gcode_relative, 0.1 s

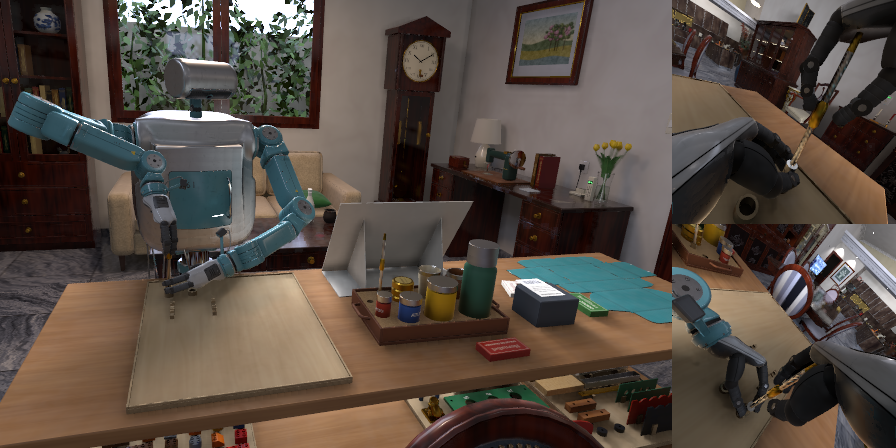R 439 -151 965, -1 0 -100, 100 6 -1, 19, tips 15 30 124, 24 64 125, 7 64 125. L 443 -148 865, -52 -74 -42, -82 57 0, 10, tips 15 -34 124, 24 -58 125, 7 -59 125. Base. Camera 1660 -302 1391, -85 45 -28, 45 89 6

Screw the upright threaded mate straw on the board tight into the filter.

T1 G91 G1 X-0.5 Y0.1 Z-0.7 A-0.4 B-0.2 C10.1 S19.1
T2 G91 G1 X0.0 Y0.0 Z0.0 A0.0 B0.0 C0.0 S0.0
